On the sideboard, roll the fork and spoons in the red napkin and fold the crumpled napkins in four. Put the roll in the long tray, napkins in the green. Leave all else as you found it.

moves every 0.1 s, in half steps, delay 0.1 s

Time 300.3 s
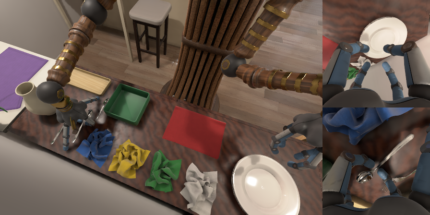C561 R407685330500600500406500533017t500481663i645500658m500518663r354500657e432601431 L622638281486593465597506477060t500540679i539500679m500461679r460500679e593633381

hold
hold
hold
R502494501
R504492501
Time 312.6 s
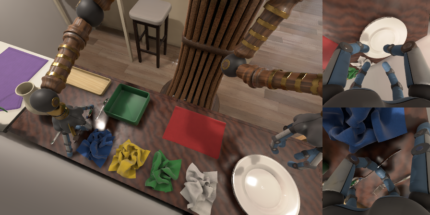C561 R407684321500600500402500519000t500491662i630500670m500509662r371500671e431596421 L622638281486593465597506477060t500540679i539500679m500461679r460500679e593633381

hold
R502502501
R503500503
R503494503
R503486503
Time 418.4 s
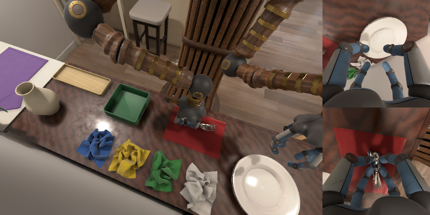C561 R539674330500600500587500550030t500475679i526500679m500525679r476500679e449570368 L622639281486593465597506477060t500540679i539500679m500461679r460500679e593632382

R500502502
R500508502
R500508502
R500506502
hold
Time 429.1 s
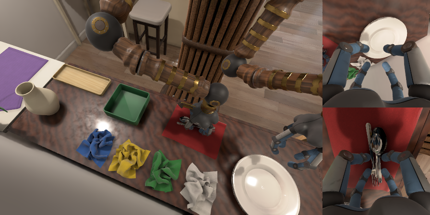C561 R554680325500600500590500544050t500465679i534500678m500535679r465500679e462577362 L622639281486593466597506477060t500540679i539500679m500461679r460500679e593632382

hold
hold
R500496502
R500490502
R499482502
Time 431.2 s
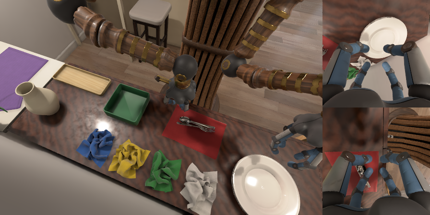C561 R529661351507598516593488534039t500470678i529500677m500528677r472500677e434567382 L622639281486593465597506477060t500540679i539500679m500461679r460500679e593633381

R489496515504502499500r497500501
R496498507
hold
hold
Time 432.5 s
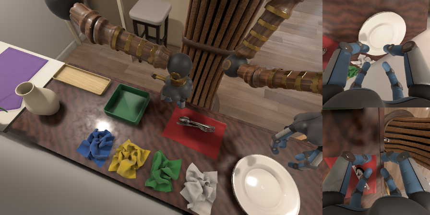C561 R526661354508598518594487533044t500468679i532500679m500532679r468500679e431566385 L620636280485592463596504473060t500540679i539500679m500461679r460500679e595633382

L479476499492510500500e512502499
L477474499492510500500e515502501
L473472500490512500500e517504502
L469468501488514501500e517506502
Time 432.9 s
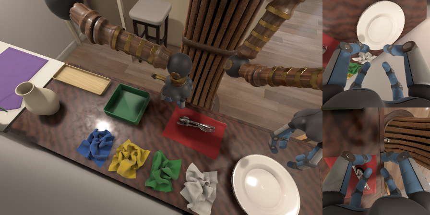C561 R526661354508598518594487533044t500468679i532500679m500532679r468500679e431566385 L614629279483589458593501464060t500540679i539500679m500461679r460500679e598634382

L468468503488516501500e517504502
L464470506490518500500e519504502
L461468509490518502500e521504501
L460470512490518502500e521506503
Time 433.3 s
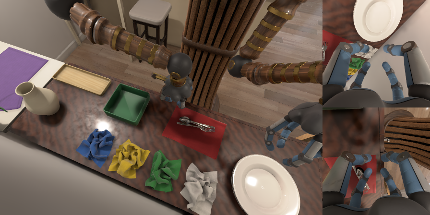C561 R526661354508598518594487533044t500468679i532500679m500532679r468500679e431566385 L606622279477585453588498453060t500540679i539500679m500461679r460500679e602636383

L456472512490520502500e519506504
L456474514490520502500e517504502
L459476516490518502500e517504502
L459480516492518502500e515504501
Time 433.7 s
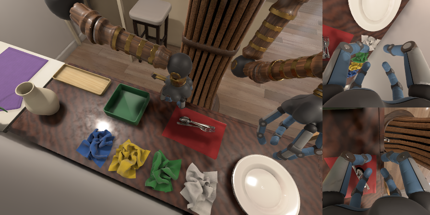C561 R526661354508598518594487533044t500468679i532500679m500532679r468500679e431566385 L596616282469582451580494441060t500540679i539500679m500461679r460500679e607637384

L462484513495516503500e514502497
L465486508497514503500e511500495
L470490505497512503500e507498494
L476494502499508502500e504500493
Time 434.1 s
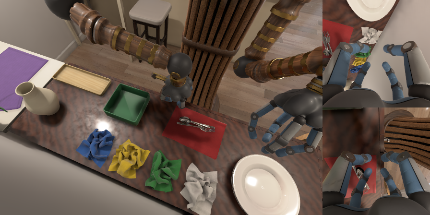C561 R526661354508598518594487533044t500468679i532500679m500532679r468500679e431566385 L587613284463579452573493432060t500540679i539500679m500461679r460500679e610637384

L479496497499506502500e502500489
L482498494499506502500e501498487
L484498492e501498487
L487498489500504502500e501496485
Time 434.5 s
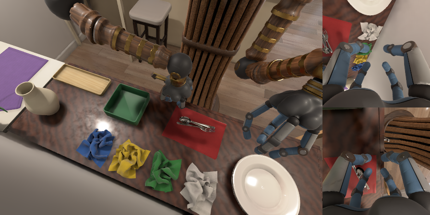C561 R526661354508598518594487533044t500468679i532500679m500532679r468500679e431566385 L582612283460579453570493429060t500540679i539500679m500461679r460500679e611637383

L489500488e501496485
L489500488e501498485
L489498486500502500500e503498485
L489500486500504500500e504496483
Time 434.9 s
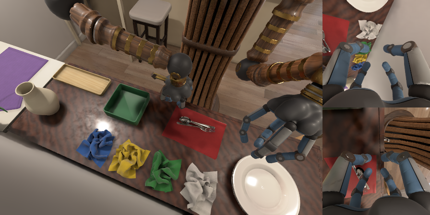C561 R526661354508598518594487533044t500468679i532500679m500532679r468500679e431566385 L579613280459579454569494428060t500540679i539500679m500461679r460500679e612637380

L491502488e505498485
L491500488500502500500e505498485
L492500485e507496484
L492502485500502500500e507496484
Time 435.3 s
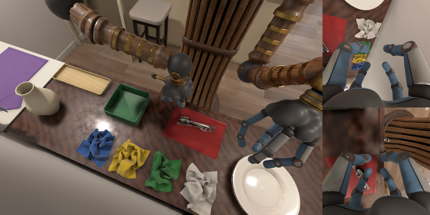C561 R526661354508598518594487533044t500468679i532500679m500532679r468500679e431566385 L576613276458579455567494426060t500540679i539500679m500461679r460500679e613636376

L493504487500504500500e508498484
L493504487e510498483
L495504487500502498500e510496483
L495506487501502498500e510496483
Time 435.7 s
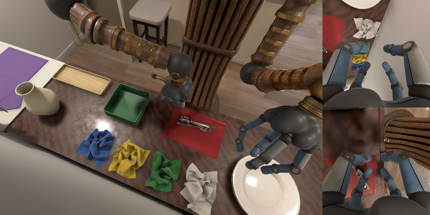C561 R526661354508598518594487533044t500468679i532500679m500532679r468500679e431566385 L574614273458579456566494425060t500540679i539500679m500461679r460500679e615636373

L497508488501502498500e513496485
L497510488501502498500e515498486
L499512488501502498500e515498486
L499512488501502498500e515498486
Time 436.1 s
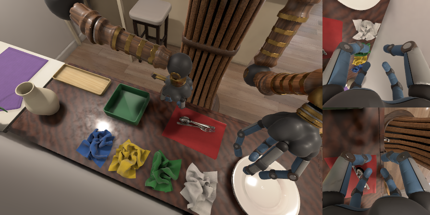C561 R526661354508598518594487533044t500468679i532500679m500532679r468500679e431566385 L573617270459581458564493424060t500540679i539500679m500461679r460500679e618635370

L500512490501502498500e517496486
L504514491501502496500e520496487
L506516490501502496500e520496487
L506518490503500495500e520496487
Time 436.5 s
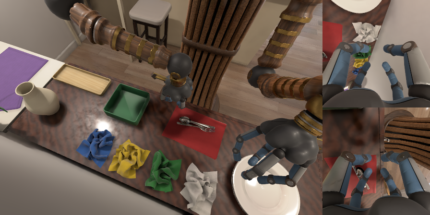C561 R526661354508598518594487533044t500468679i532500679m500532679r468500679e431566385 L573620267461583460563492423060t500540679i539500679m500461679r460500679e622634367

L506516492503500495500e520496487
L509514494e522496489
L511512495501500496500e524496490
L511510495501500496500e524496488
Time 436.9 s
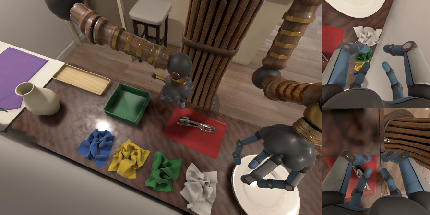C561 R526661354508598518594487533044t500468679i532500679m500532679r468500679e431566385 L575624265464585462562492422060t500540679i539500679m500461679r460500679e627634365

L513506495501500496500e524496488
L516504496e526496488
L518500498499500496500e528494489
L520496499e529494491
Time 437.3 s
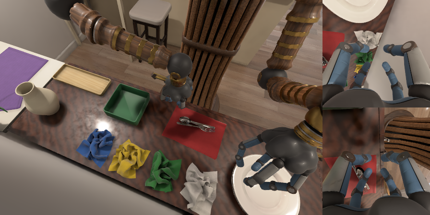C561 R526661354508598518594487533044t500468679i532500679m500532679r468500679e431566385 L578626263466586462562490422060t500540679i539500679m500461679r460500679e632633363

L521494501497498497500e529494491
L521494501497498497500e531496491
L523492501497498497500e531494491
L523494503499498496500e531492493
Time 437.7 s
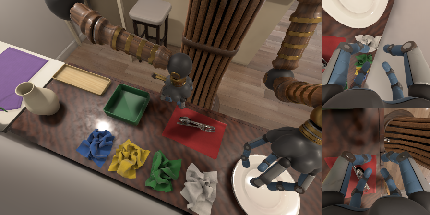C561 R526661354508598518594487533044t500468679i532500679m500532679r468500679e431566385 L582625263469586460563487423060t500540679i539500679m500461679r460500679e639632362

L522496507499500496500e532492495
L522498507499500496500e532494497
L524500507499498496500e532494497
L523500509499498496500e533494499
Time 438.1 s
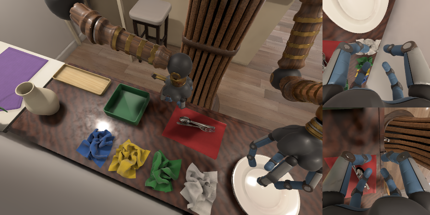C561 R526661354508598518594487533044t500468679i532500679m500532679r468500679e431566385 L588625264473587459563484424060t500540679i539500679m500461679r460500679e646631362

L523502511501498496500e533494501
L524504513e531492501
L522506513501500496500e531494503
L522508513501498496500e531494503
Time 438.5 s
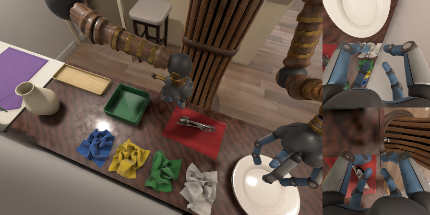C561 R526661354508598518594487533044t500468679i532500679m500532679r468500679e431566385 L593626266476588458564482425060t500540679i539500679m500461679r460500679e652630363

L522508515501498496500e530494505
L522510515503500497500e530494505
L520510516503498497500e528492506
L521510518503498495500e528494506
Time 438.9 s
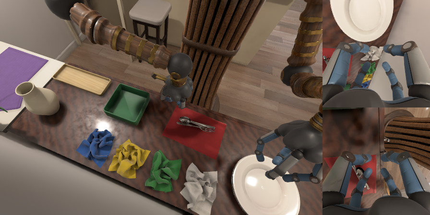C561 R526661354508598518594487533044t500468679i532500679m500532679r468500679e431566385 L598628269479589459564481426060t500540679i539500679m500461679r460500679e659630366

L519512518e526494506
L519512518503500497500e524494507
R500498502 L519512518503498497500e524494507
L517512519503498497500e522494507
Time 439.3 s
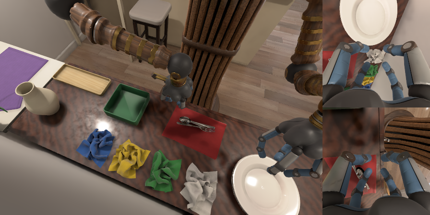C561 R526661354508598518594487533044t500468679i532500679m500532679r468500679e431566385 L603631272482590460564480426060t500540679i539500679m500461679r460500679e664629369

L517512519503498497500e520494508
L515512519503498497500e518494508
L515512519503500497500e518494506
L514510517504500499500e518494506
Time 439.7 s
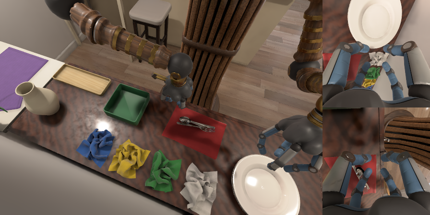C561 R527661354508598518594487533044t500468679i532500679m500532679r468500679e431566385 L606634276484591462565481426060t500540679i539500679m500461679r460500679e668628372

L512510518504498499500e516496507
L512510518e514494507
L512510516503500497500e512496506
L508508517504500499500e509496504
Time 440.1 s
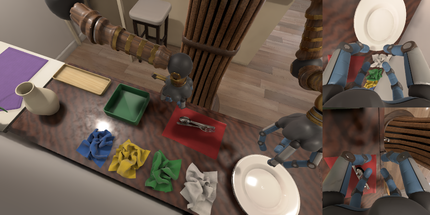C561 R527661354508598518594487533044t500468679i532500679m500532679r468500679e431566385 L609637279485592464565482427060t500540679i539500679m500461679r460500679e672628376

L508508515504498499500e509498504
L507506513e507498504
L507506513502500500500e507498504
L507506513502500500500e507498503
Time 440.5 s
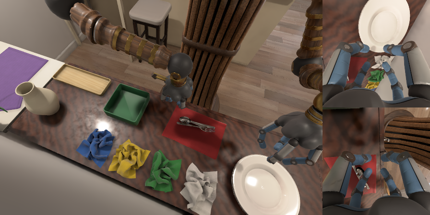C561 R527661354508598518594487533044t500468679i532500679m500532679r468500679e431566385 L611639282486593465566483427060t500540679i539500679m500461679r460500679e674627378

L507504511e504496501
L504504509502500500500
L502504508
L501502506
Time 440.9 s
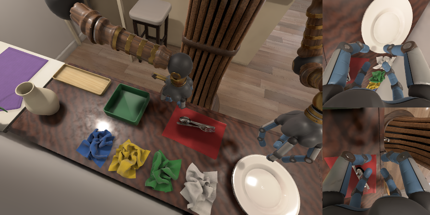C561 R527661354508598518594487533044t500468679i532500679m500532679r468500679e431566385 L612641284486593467566484427060t500540679i539500679m500461679r460500679e675627380

L503500505
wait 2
L499498502
hold
L499498502
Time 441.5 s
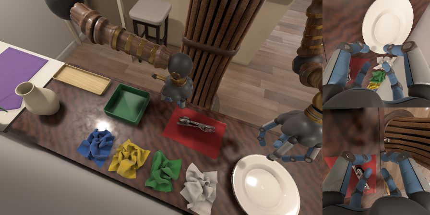C561 R527661354508598518594487533044t500468679i532500679m500532679r468500679e431566385 L612641284486593467566484427060t500540679i539500679m500461679r460500679e676627380

L497498503
L495498503
hold
hold
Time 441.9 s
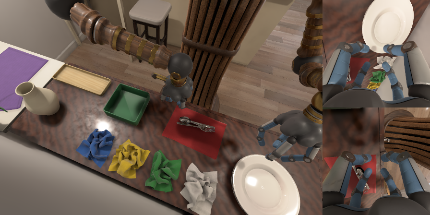C561 R527661354508598518594487533044t500468679i532500679m500532679r468500679e431566385 L612641284486593467566484427060t500540679i539500679m500461679r460500679e675627380

R500500502 L498500509501500498500t500499500e512492489
R503500503 L494504518505502497500t500499500r501500500e523484482
R507502503 L488510527507506496500t500497499i495500499m500505499r506500498e532478480
R509504504498500500500 L482516539511510495500t500498500i499500500m500501500r502500500e539472474
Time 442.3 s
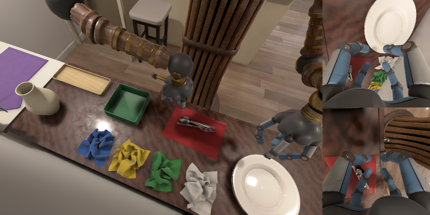C561 R527661354508598518594487533044t500468679i532500679m500532679r468500679e431566385 L611642287488594470565484425059t500539679i539500679m500461679r461500679e678626378

R512506506 L476520549513512493500t500496499i494500498m500506498r507500498e545464465
R514508507498500500500 L472522554515512492500t500499501i500500501m500500501r500500501e547456454
R518510506496500501500 L472524556517512492500t500498499i496500499m500504499r504500499e543450447
R520510506496500501500 L472524556517512494500t500494498i490500497m500510497r509500497e538448442
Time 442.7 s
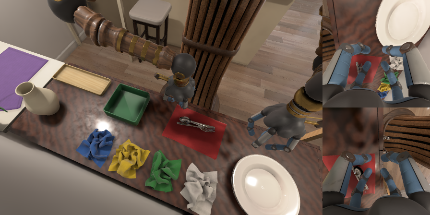C561 R530663355507598517594488533044t500468679i532500679m500532679r468500679e432568384 L605647298491598480557488419053t500536679i536500678m500464678r465500678e688618372

R522512505496500501500 L472524556517512494500t500499500i499500500m500501500r501500500e531448437
R524514507496500501500 L472522556517514494500t500496499i496500498m500504498r505500498e521448433
R524516507496502501500 L472522556517514494500t500502501i503500502m500497502r497500502e512448429
R520520506496500501500 L472524556517512492500t500501501i503500502m500497502r497500502e503448425
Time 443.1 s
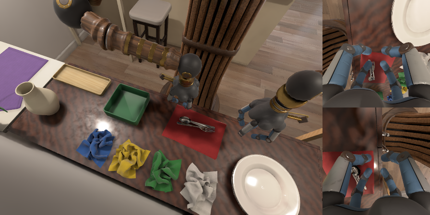C561 R534665355506599515594489533044t500468679i532500679m500532679r468500679e436571382 L600652309495599491550495413045t500533678i531500677m500469677r470500677e695606359

R512518506 L470524556517512492500t500499500i499500500m500501500r501500500e494450423
R507514504498500500500 L470524556517512494500t500500501i500500501m500500501r499500501e482468439
R505512505 L470526554517514494500t500498500i497500499m500503499r504500499e470486452
R503514503 L472526554515512494500t500493497i489500496m500511496r511500496e467482448
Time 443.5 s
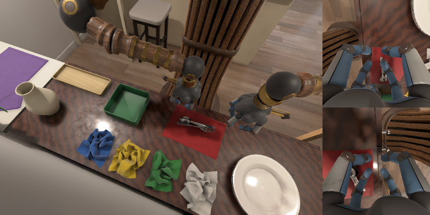C561 R538670356505599513594490533044t500468679i532500679m500532679r468500679e439574380 L594659323502600505540504409045t500533678i532500678m500468678r469500678e694596343

R500514502 L477528542513510495500t500500501i501500501m500499501r498500501e470488460
R499514502 L482532529509506496500t500502501r495500502
R499512502 L488532519t500504502
R499512502 L491530512
